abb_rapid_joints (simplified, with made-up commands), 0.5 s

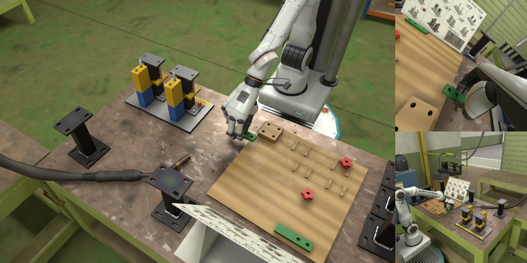R joints 3 -11 128 -14 30 2, 549 -16 54, 0 -1 -100, 99 -13 0, 24, tips 21 44 176, 33 88 177, 9 89 177, -14 60 80, -31 60 72. Torso joints 172. Base. Camera 1283 312 981, -53 -39 -76, -54 84 -5
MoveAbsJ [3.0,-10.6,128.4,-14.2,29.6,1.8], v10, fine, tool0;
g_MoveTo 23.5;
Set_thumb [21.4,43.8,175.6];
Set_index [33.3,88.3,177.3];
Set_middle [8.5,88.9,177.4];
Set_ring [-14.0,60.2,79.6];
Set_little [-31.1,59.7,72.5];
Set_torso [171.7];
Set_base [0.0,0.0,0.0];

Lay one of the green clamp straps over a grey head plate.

MoveAbsJ [4.9,-12.3,119.5,-33.5,47.2,19.3], v200, fine, tool0;
g_MoveTo 8.6;
Set_thumb [24.4,80.8,160.6];
Set_index [31.3,69.3,171.3];
Set_middle [7.7,71.2,169.8];
Set_ring [-14.2,60.5,79.2];
Set_little [-30.6,59.7,72.5];
Set_base [0.0,-0.1,0.0];
